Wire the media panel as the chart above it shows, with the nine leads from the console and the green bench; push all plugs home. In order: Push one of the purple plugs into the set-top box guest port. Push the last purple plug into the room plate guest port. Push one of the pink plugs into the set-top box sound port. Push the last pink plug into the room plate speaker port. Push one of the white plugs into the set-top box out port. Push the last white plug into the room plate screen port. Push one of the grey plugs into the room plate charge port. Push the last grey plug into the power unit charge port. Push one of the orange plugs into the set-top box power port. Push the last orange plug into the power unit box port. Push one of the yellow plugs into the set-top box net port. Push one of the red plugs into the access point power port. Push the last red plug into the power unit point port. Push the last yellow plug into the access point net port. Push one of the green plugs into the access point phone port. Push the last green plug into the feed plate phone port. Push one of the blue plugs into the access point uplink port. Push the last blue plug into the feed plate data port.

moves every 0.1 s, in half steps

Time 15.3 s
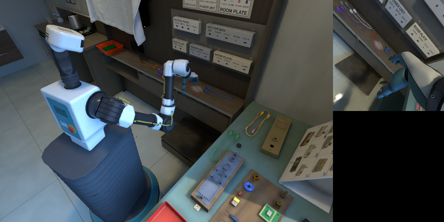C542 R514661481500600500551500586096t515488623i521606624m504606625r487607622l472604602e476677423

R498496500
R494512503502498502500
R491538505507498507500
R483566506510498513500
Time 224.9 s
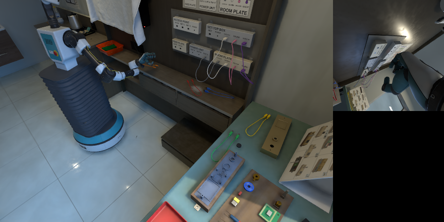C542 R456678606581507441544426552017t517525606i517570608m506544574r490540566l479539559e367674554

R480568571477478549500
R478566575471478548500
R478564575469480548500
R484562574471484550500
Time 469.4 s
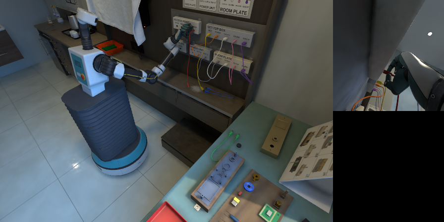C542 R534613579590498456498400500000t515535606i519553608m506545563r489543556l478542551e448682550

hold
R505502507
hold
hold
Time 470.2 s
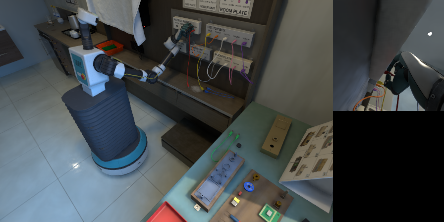C542 R534613580589499455498400499000t516534606i520554609m506545563r489543556l478542551e448682550

R489498505t499495501i498504500
R475496509t500490499i498515499m500499504r500498504l501498502
R455494513502500500500t501491500i498514499m500498507r500499503l500499503
R437492515506500499500t502497500i499509499m500498507r500498507l501498505
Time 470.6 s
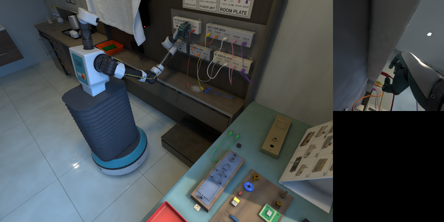C542 R528613582589499455498400499017t516524606i517569608m506544568r490542559l478541553e445684552

R422488505514498500500i500501500m500500506r500500504
R414484486524496501500m500500505r500500504
R421478457532492502500r500500502l500500502
R438474435533488504500r500500502
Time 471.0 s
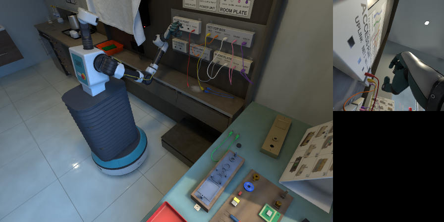C542 R513611578591508460500402481015t517526606i517568608m506543574r490541564l478540557e437688557

R463474426527488505500r500500502l500500502
R484480431521490504500
R495488458512494503500r500499501l501500501
R496492486l501500501
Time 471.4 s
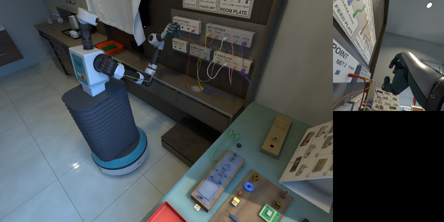C542 R510608567593515468505405469015t517526606i517568608m506543574r490541565l478540559e437690554

Rr500499501
hold
hold
B500505500
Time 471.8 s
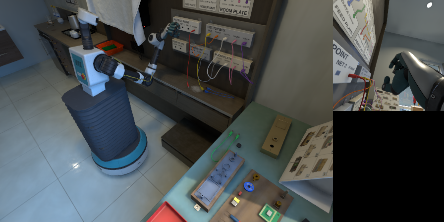C542 R510608567593515468505405469015t517526606i517568608m506543574r490540566l479539559e437690554

B500517500
B500530500
B500537501
B500533501
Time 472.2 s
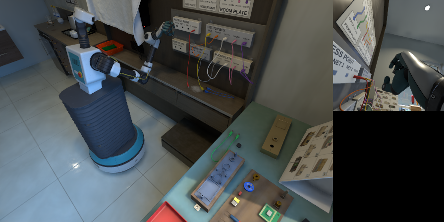C542 R499607577594515468505405469015t517526606i517568608m506543574r490540566l479539559e428690563

B500519500
R511502487500500500500
R514504484
hold
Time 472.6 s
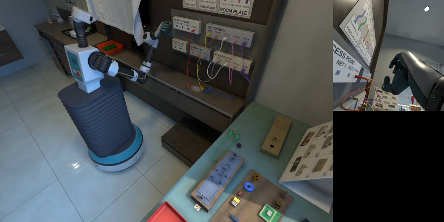C542 R498608577593515468505405469015t517526606i517568608m506543574r490540566l479539559e425690564

hold
hold
hold
hold
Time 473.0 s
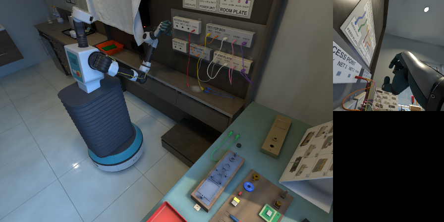C542 R498608577594515468504405469015t517526606i517568608m506543574r490540566l479539559e425690565

hold
hold
hold
R506524503487496508500
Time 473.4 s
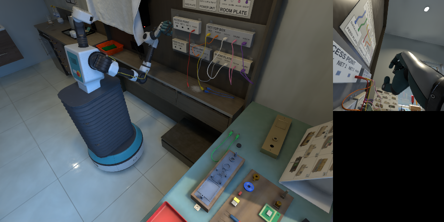C542 R498608577594515468505405470015t517526606i517568608m506543574r490540566l479539559e425690564

R519552506472492515500
R528578501463486524500
R532588494459482533500
R525590489460480539500
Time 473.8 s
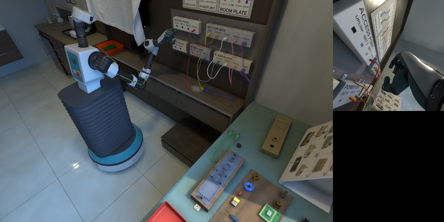C542 R505625577593525473526403497015t517526606i517568608m506543574r490540566l479539559e423698554

R517584488459478543500
R511576495458476541500
R508572503456474535500
R505572507451474530500
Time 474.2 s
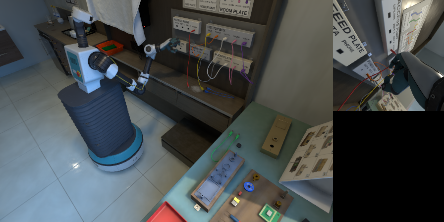C542 R507643577588542478548418532015t517526606i517568608m506543574r490540566l479539559e421703544

R505572511449476526500
R505574511446476520500
R505578511443476515500
R507584507443476511500
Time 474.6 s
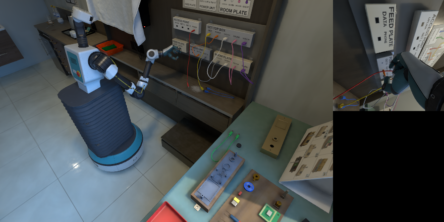C542 R509659579586544475548444567015t517526606i517568608m506543574r490540566l479539559e420706535

R508588503442476507500
R511594495442476505500
R511598489442478501500
R512606481441478499500
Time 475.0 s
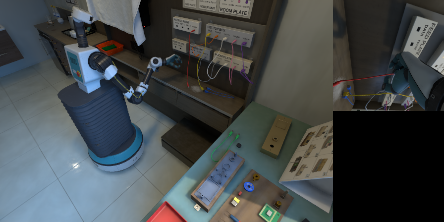C542 R512679578590535472536479591015t517526606i517568608m506543574r490540566l479539559e417709522

R511610475441478497500
R510612465441480497500
R507612459443480496500
R505600457451482496500
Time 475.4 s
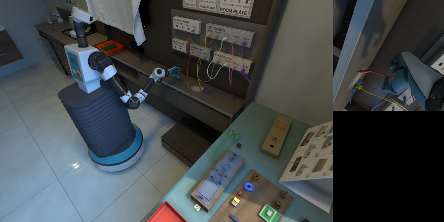C542 R514700571594523473524513596015t517526606i517568608m506543574r490540566l479539559e413709508

R502580464461484496500
R499544478477490497500
R499514492492496499500
hold
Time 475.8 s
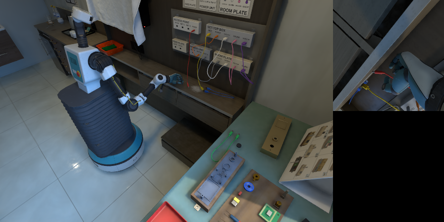C542 R515711566596516477517530594015t517526606i517568608m506543574r490540566l479539559e411708501

hold
hold
R493484509511506509500
R488476517518510516500
R493476523518514516500
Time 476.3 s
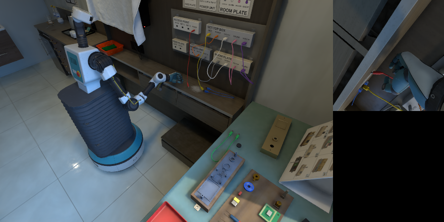C542 R514709568594523475519525595015t517526606i517568608m506543574r490540566l479539559e412709504

R500488518510514513500
R507504505495514507500
R509516493484512500500
R507512491486506498500
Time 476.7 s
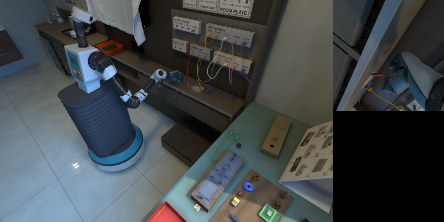C542 R515710569590527466527528592015t517526606i517568608m506543574r490540566l479539559e412710512

hold
hold
R496496498
hold
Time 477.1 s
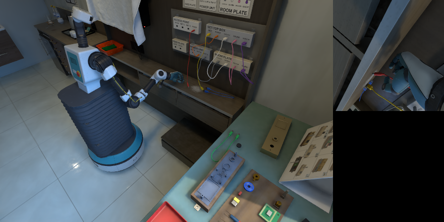C542 R516711568590526464527530591015t517526606i517568608m506543574r490540566l479539559e412710513

R506500495
R519506492500502498500
R531512486
R536516484
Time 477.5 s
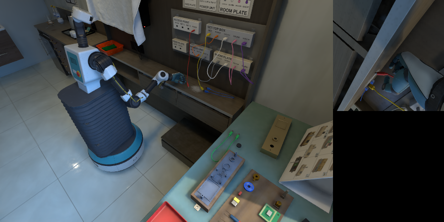C542 R520713566590525464529530591015t517526606i517568608m506543574r490540566l479539559e414709512

R534514484
R527508489
R515502492
R506498497
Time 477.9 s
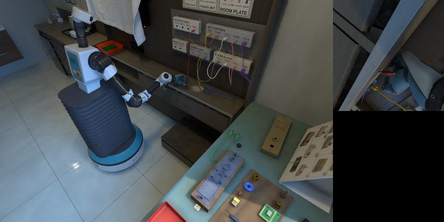C542 R526716564590525464529530591015t517526606i517568608m506543574r490540566l479539559e417708511

hold
hold
hold
hold
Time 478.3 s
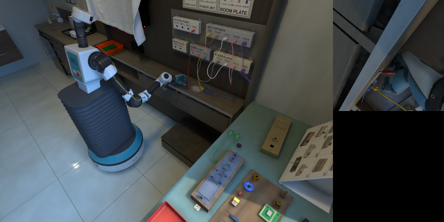C542 R526716564590525464529530591015t517526606i517568608m506543574r490540566l479539559e417707511

hold
hold
hold
hold
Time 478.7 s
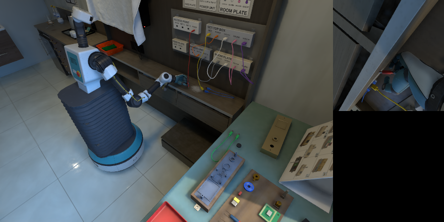C542 R526716564590525464528530591015t517526606i517568608m506543574r490540566l479539559e417707511

hold
hold
hold
R500494498
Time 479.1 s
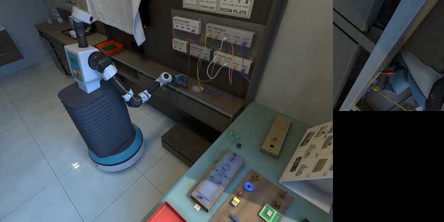C542 R526716564590525464528530591015t517526606i517568608m506543574r490540566l479539559e417707511

R504494498
hold
hold
hold
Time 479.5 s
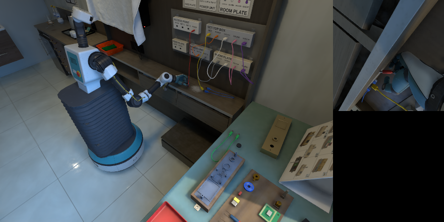C542 R527716564590525464528530591015t517526606i517568608m506543574r490540566l479539559e418707511

hold
R500494498
R504494498
hold
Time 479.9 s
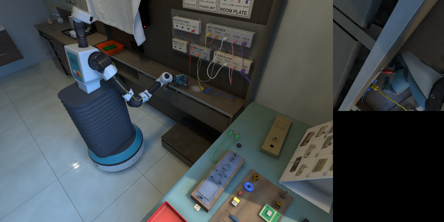C542 R527715564590525464528530591015t517526606i517568608m506543574r490540566l479539559e418707510

hold
hold
hold
Rt500505500i500495500
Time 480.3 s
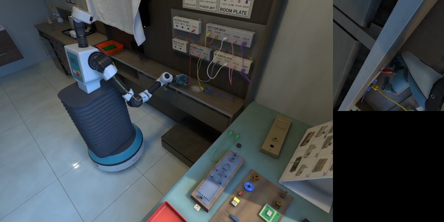C542 R527715564590525464528530591015t517526606i517568608m506543574r490540566l479539559e418707511

hold
Ri501495500
Ri501495500
Ri501495500
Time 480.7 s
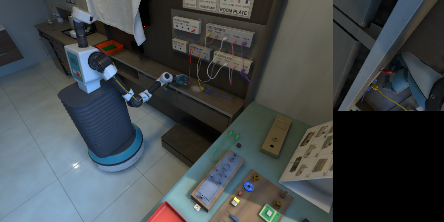C542 R527715564590525464528530591006t517531606i518561608m506543574r490540566l479539559e418707511

Rt500502500i500495500
Rt500503500i500495500
Rt500504500i500495500
Rt501504500i501495500
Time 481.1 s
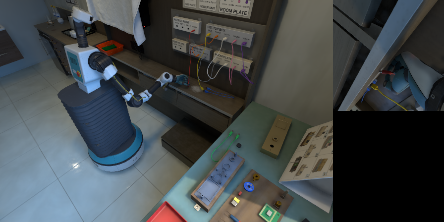C542 R527715564590525464528530591002t517533607i518556609m507543574r490540566l479539559e418707511

Rt501500499i501498499
Rt501503498i501497497m500500499r500500498l500500499
Rt501505496i501495495m500500497r500500497l500500497
R498492500i501495497l501500497
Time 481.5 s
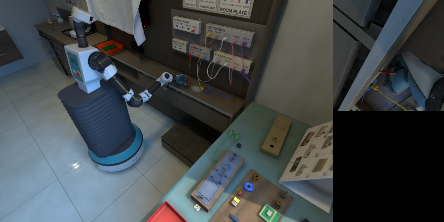C542 R527715564590525464528530591000t517534606i519555607m507543572r490540564l478540558e418707511

R498484500t501506497i501494497m500500497r500500497
R494474501m500500497r500500497l501501498
R488464503t500505498m500500497l500500498
R486460504m500500497r500500497l500500498
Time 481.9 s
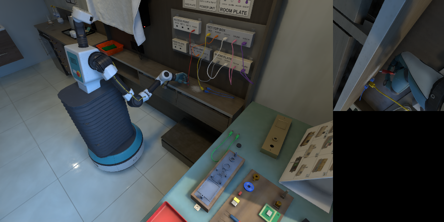C542 R527711564590525464528530591000t518535606i519556607m507543569r490540561l479540555e419706510

R487458506m500500497l500500498
R488468503m500500497r500501497l500501498
R492482503
Rm500501498r500501498l500501498
